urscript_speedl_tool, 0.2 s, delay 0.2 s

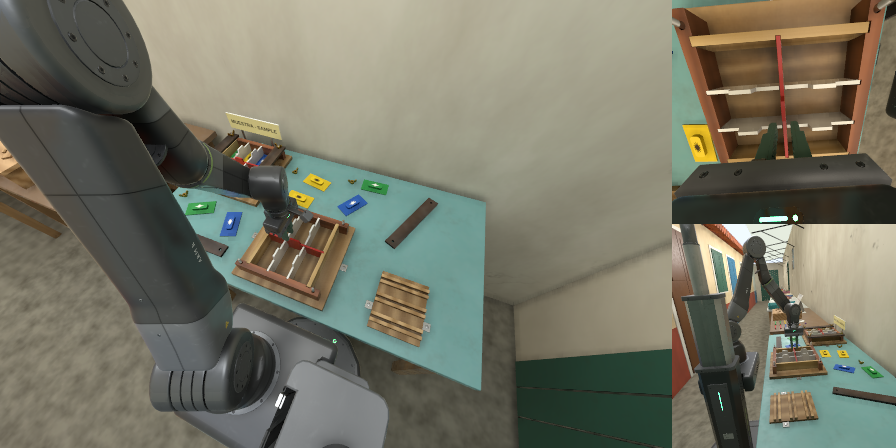R -152 605 370, 0 100 0, -35 0 -94, 18. Base. Head -68 56. Camera 710, 0 83 56, 100 0 0

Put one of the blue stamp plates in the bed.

speedl(in_tool([-0.261, -0.032, 0.044, 0.00, 0.02, -0.42]), a=5)
rq_move(92)
set_base([0.000, 0.000, 0.00])
set_head([0.00, 0.00])
